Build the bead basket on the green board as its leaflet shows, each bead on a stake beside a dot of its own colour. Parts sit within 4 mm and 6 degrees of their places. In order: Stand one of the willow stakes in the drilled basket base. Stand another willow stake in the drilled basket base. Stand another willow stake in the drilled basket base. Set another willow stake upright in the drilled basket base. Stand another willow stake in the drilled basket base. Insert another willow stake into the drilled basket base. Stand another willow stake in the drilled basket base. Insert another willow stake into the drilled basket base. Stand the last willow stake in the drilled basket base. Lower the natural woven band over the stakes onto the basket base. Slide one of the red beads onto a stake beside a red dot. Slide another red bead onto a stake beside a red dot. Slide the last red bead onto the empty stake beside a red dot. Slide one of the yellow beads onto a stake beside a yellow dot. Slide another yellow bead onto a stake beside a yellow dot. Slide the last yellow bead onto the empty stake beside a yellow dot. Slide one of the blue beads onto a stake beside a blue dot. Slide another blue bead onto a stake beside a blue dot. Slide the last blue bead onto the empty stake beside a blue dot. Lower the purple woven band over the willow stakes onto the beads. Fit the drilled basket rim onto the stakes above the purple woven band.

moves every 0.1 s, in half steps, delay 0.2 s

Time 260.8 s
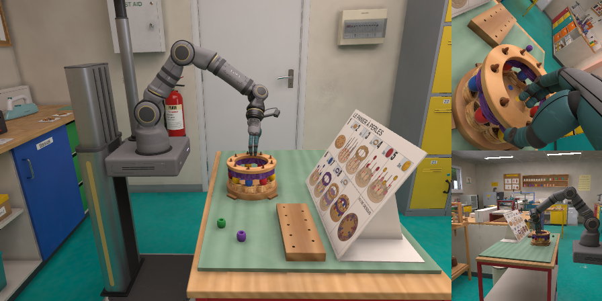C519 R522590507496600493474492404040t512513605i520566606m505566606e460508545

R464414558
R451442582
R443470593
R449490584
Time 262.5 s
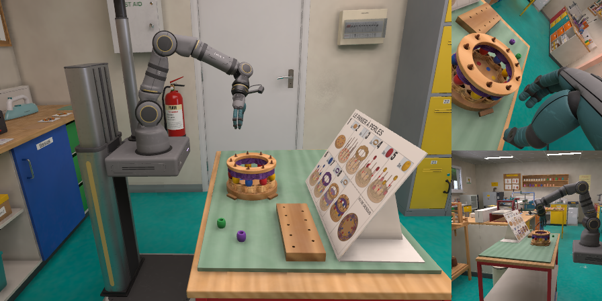C519 R509573528496600493474492404040t512513605i520566606m505566606e443499548

done
